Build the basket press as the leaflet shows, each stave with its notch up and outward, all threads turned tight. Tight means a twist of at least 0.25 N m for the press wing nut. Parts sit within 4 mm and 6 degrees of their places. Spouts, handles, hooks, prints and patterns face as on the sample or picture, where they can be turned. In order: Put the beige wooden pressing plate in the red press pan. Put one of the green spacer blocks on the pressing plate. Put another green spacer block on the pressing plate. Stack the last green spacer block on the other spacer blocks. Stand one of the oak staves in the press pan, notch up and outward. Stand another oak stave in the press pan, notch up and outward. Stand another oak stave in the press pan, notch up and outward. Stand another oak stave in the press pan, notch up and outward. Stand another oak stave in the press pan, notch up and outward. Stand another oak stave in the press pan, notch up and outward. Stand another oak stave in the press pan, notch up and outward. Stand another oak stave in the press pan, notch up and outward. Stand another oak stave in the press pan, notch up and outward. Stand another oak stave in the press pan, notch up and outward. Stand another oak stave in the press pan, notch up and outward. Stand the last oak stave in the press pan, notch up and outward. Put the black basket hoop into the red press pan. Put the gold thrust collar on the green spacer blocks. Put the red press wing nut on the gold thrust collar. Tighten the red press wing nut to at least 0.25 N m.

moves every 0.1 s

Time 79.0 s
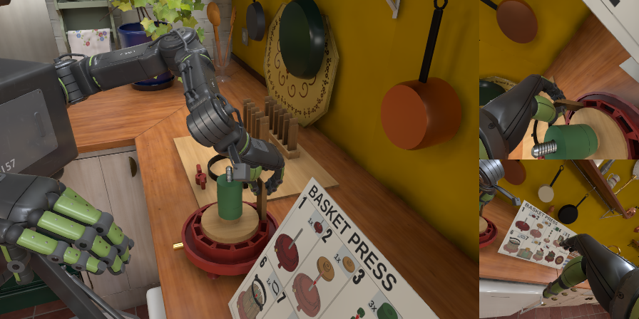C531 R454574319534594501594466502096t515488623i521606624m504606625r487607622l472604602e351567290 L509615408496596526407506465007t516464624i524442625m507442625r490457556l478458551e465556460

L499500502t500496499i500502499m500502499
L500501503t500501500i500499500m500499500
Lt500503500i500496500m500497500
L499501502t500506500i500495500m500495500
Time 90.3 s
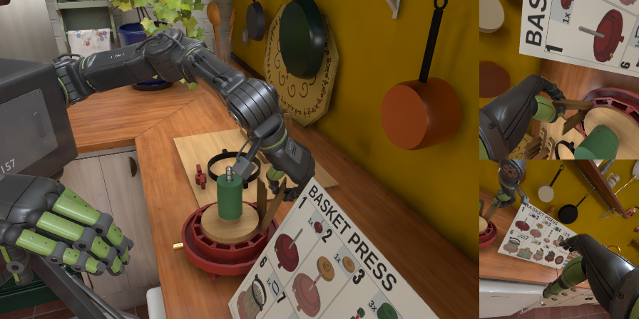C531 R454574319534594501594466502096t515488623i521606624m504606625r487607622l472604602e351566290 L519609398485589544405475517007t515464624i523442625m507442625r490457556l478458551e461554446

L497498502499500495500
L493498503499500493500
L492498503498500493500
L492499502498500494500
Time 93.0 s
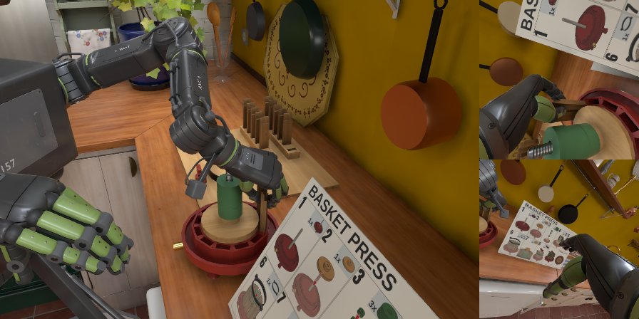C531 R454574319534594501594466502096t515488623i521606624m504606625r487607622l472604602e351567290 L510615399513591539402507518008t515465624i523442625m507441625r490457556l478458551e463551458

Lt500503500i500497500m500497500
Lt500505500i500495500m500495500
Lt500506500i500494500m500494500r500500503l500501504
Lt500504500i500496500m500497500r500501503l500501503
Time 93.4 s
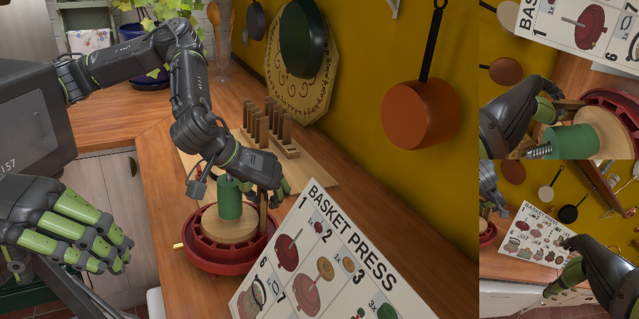C531 R454574319534594501594466502096t515488623i521606624m504606625r487607622l472604602e351567290 L510616399513591539402506518020t514471624i523436625m507435625r490458557l478459553e463551458

Lr500502507l501502506
Lt501500500r500501503l500501503
Lr500500502l500500503
L499497502r500500502l500500502
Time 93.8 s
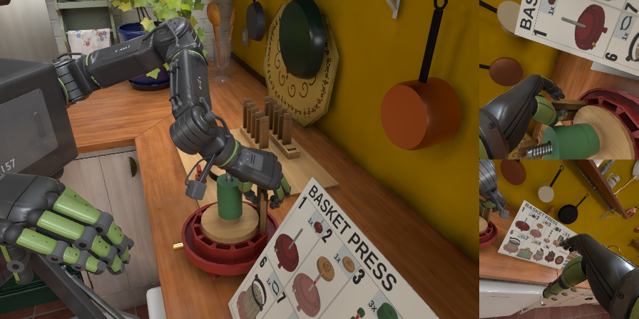C531 R454574319534594501594466502096t515488623i521606624m504606625r487607622l472604602e351567290 L510615399513591539402506518021t515471624i523435625m507435625r490459562l478460557e463551458

L499490502
L500480503r500500502
L501471512499501500500m499500501r500500502l501500501
L502468525498503500500
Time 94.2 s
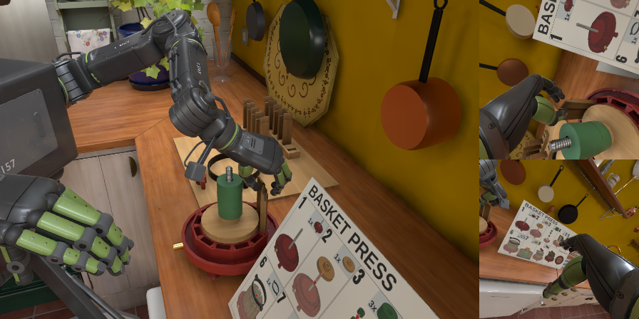C531 R454574319534594501594466502096t515488623i521606624m504606625r487607622l472604602e351567290 L511608401514591538402507519021t515471624i523435625m507435625r490459564l478461559e462548461

L504476546495510501500e500487561
L505489563492516503500r500501501e497497587
L506498571490520505500e490512599
L506502571489522506500e481524597
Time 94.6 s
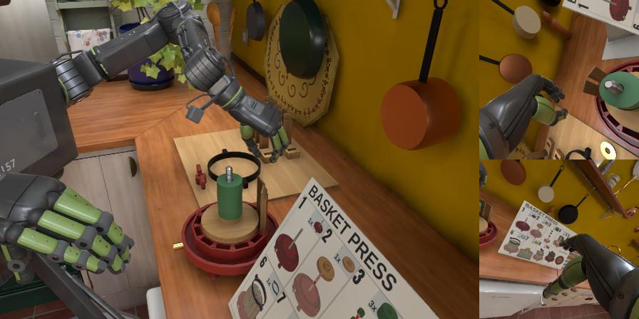C531 R454574320534594501594466502096t515488623i521606624m504606625r487607622l472604602e351567290 L512603424517595525408506538021t515471624i523435625m506435626r490460566l479461559e459546495

L506502570489522506500e472531588
L507503569490521507500e466534575
L507504568491521508500e466533558
L508503567492521508500
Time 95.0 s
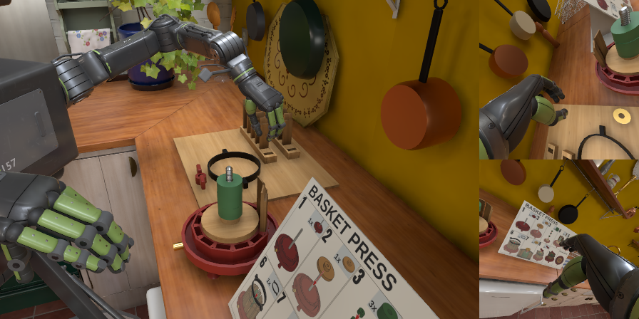C531 R454573320534594501594466502096t515488623i521606624m504606625r487607622l472604602e351567290 L514605456510599503426506568021t515471624i523435625m506435626r490460566l479461559e444560527

L509504568494522509500
L508505568494522510500
L507504565494522510500
L507503562495522509500
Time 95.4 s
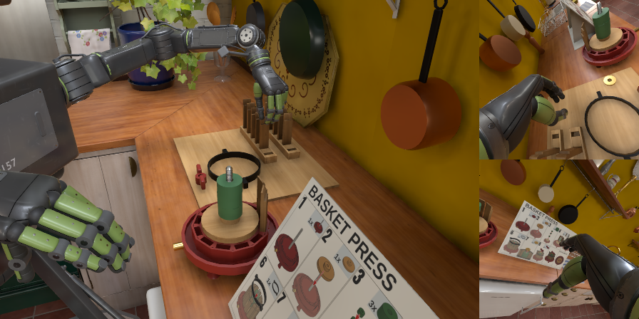C531 R454573320534594501594466502096t515488623i521606624m504606625r487607622l472604602e351567290 L516607484495600492450505587021t515471624i523435625m506435626r490460566l479461559e438569535

L506504557497519508500e517499485
L505506551498515507500e520497480
L503508539499510505500
L501511525
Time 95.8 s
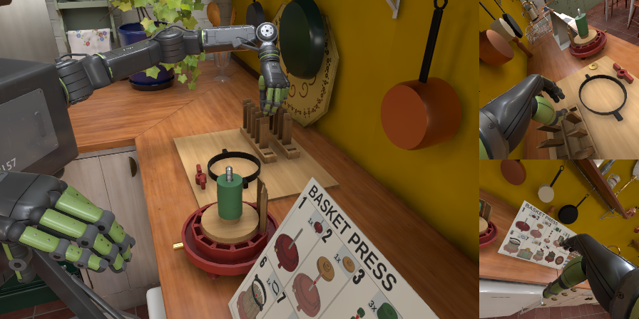C531 R455573320534594501594466502096t515488623i521606624m504606625r487607622l472604602e351567290 L517610504485598489467506594021t515471624i523435625m506435626r490460566l479461559e445569529

L500508512
hold
hold
L499499499
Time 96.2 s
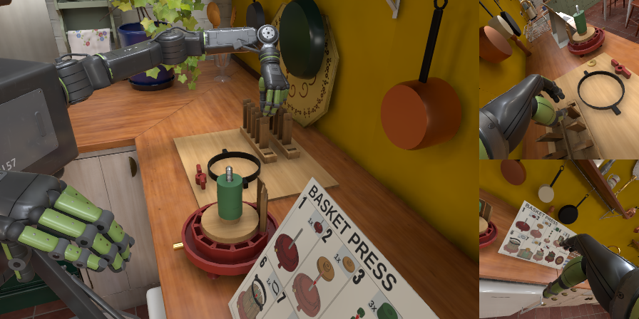C531 R454573320534594501594466502096t515488623i521606624m504606625r487607622l472604602e351567290 L517612506485598490467505594021t515471624i523435625m506435626r490460566l479461559e446570528

hold
L499504500501501500500
L498511501
L498517501500501500500
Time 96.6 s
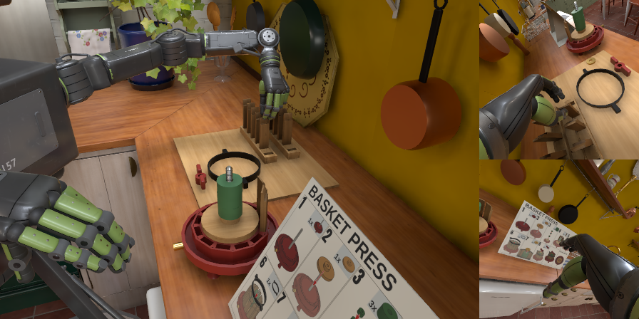C531 R454573320534594501594466502096t515488623i521606624m504606625r487607622l472604602e351567290 L517614506485598491468504595021t515471624i523435625m506435626r490460566l479461559e446571527

L498520500500502500500
L499519500
L499514499500501499500
L498508499
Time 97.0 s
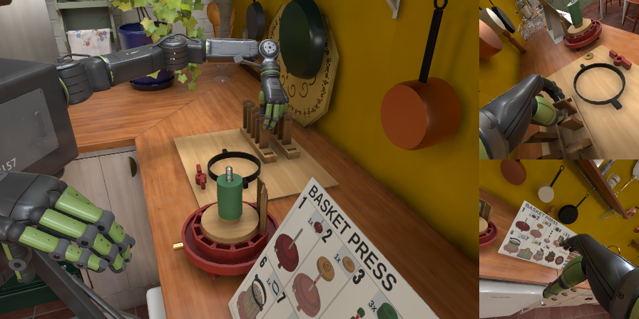C531 R455573320534594501594466502096t515488623i521606624m504606625r487607622l472604602e351567290 L517623506485598491470504595021t515471624i523435625m506435626r490460566l479461559e447574527

L498502500
hold
hold
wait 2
L499499499
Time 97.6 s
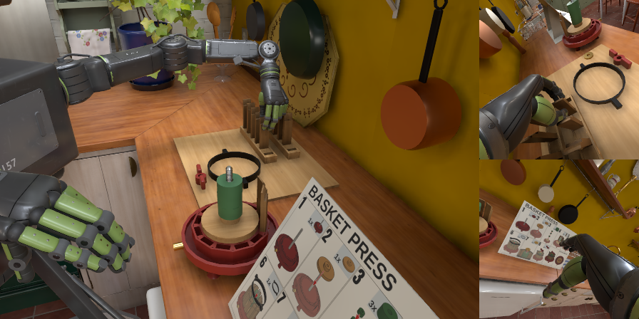C531 R454573320534594501594466502096t515488623i521606624m504606625r487607622l472604602e351567290 L517624506485598491470504595021t515471624i523435625m506435626r490460566l479461559e447574527

L499498498
hold
hold
L498499499t500499500i500501500m500502500
Lt500495500i500505500m500506500
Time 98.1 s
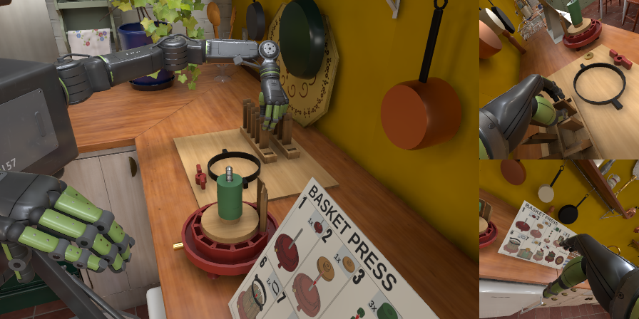C531 R454573320534594501594466502096t515488623i521606624m504606625r487607622l472604602e351567290 L517623506485598491470504595021t515471624i523435625m506435626r490460566l479461559e447574527

hold
Lt500496500i500505500m500506500
Lt500496500i500505500m500506500
Lt500498500i500505500m500506499
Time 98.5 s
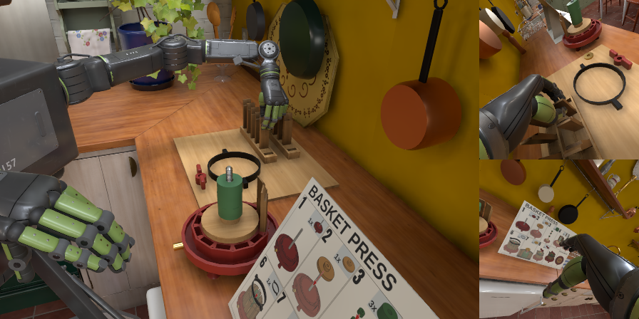C531 R454573320534594501594466502096t515488623i521606624m504606625r487607622l472604602e351567290 L517623505485598491470504595010t515467624i523441626m506442626r490460566l479461559e446574528

Lt500499500i500502500m500502499
L499499500t501491497i499503498m500504497r500500499
Lt501482494i499506497m500507496r500500497l500500497
Lt502478491i498509496m500509495
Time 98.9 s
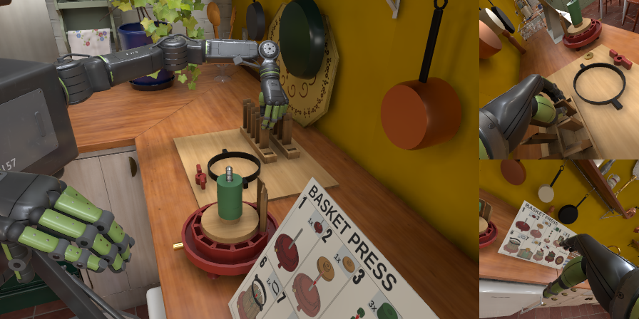C531 R454573320534594501594466502096t515488623i521606624m504606625r487607622l472604602e351567290 L517623505485598491470504595007t516466624i523443625m506444625r490460565l479460558e447574527

Lt502480493r500500497
Lm499510495r500500497l501499498
Ll501499498
L498494500r500500497l501499498
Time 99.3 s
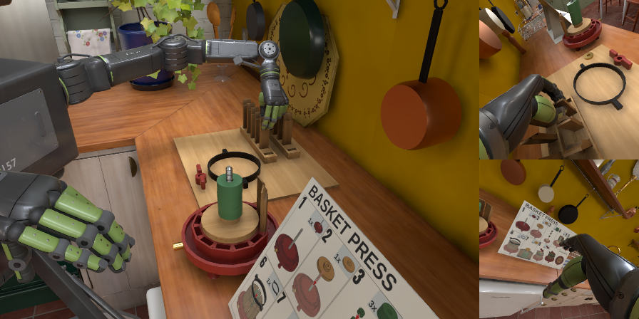C531 R454573320534594501594466502096t515488623i521606624m504606625r487607622l472604602e351567290 L517623505485598491470504595007t516465624i523443625m507444625r490460561l479460555e447574527

L499486500l500500498
L499478496t501481493r500499497l500500498
L499471488
L498473472r500499498l500499498e501487498
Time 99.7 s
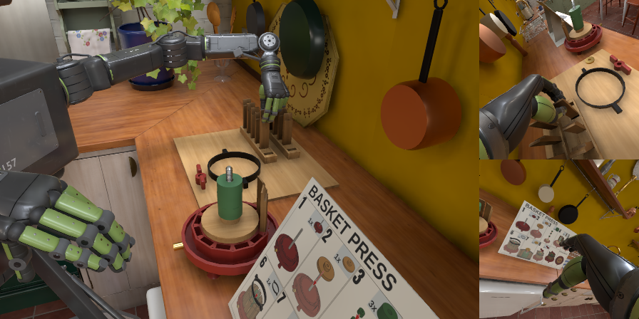C531 R454573320534594501594466502096t515488623i521606624m504606625r487607622l472604602e351567290 L517617504485598491470504595007t515465624i523443625m507444625r490460558l479459553e446572527

L499480453e504488495
L499488440e506493492
L499494435501499501500i499509497r500498499e510494487
L500496434502495502500e512492483
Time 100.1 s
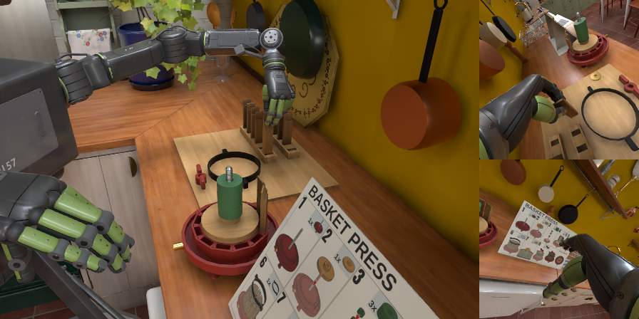C531 R454574320534594501594466502096t515488623i521606624m504606625r487607622l472604602e351567290 L518610480484598492470503595007t515465624i523443625m507444625r490459556l478459551e449568524

L501496433504490503500e515489478
L503495434505487504500e518487471
L505494434505486505500e519484463
L507494434505486506500
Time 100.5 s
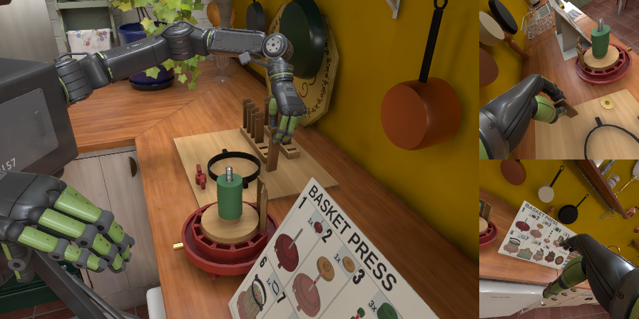C531 R454573320534594501594466502096t515488623i521606624m504606625r487607622l472604602e351567290 L521609452479598496454494589007t515465624i524443625m507444625r490457556l478458551e456562512

L509493435505486506500
L511492436505486506500
L513491437504486507500
L511492442503487506500
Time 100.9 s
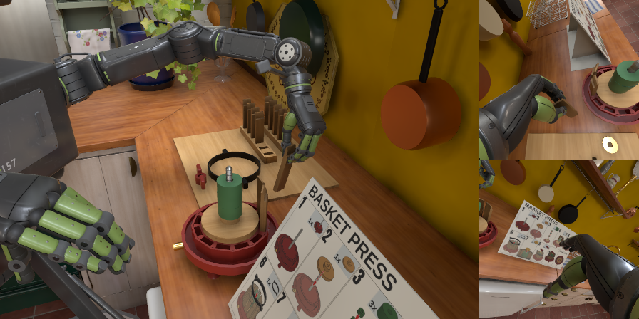C531 R454574319534594501594466502096t515488623i521606624m504606625r487607622l472604602e351567290 L527606424469595497438482577007t515465624i524443625m507444625r490457556l478458551e465558487

L507494450503489505500
L505494456502490505500
L496496454502491505500
L486499449502491505500
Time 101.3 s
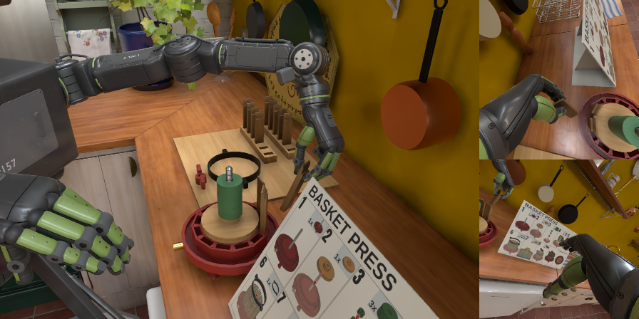C531 R454574319534594501594466502096t515488623i521606624m504606625r487607622l472604602e351567290 L530603405463593495430475567007t515465624i524443625m507444625r490457556l478458551e466561459

L479500457501493503500e491498470
L475502474
L476502489
L479503495
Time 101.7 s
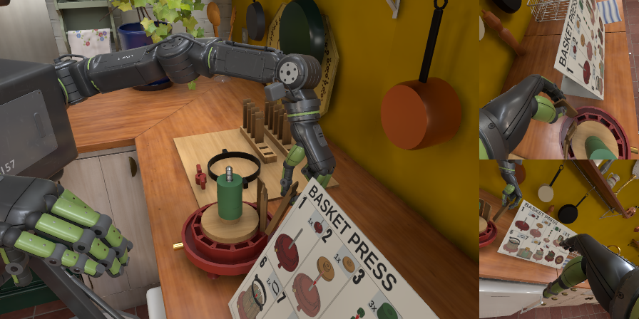C531 R454574319534594501594466502096t515488623i521606624m504606625r487607622l472604602e351567290 L521605388460591494426471561007t515465624i524443625m507444625r490457556l478458551e465558456

L483502497
L489501499
hold
hold
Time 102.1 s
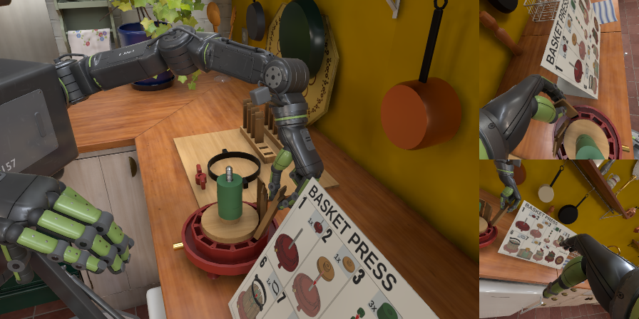C531 R454574319534594501594466502096t515488623i521606624m504606625r487607622l472604602e351567290 L516606386460591494426472561007t515465624i524443625m507444625r490457556l478458551e465555460

hold
hold
hold
L499499503
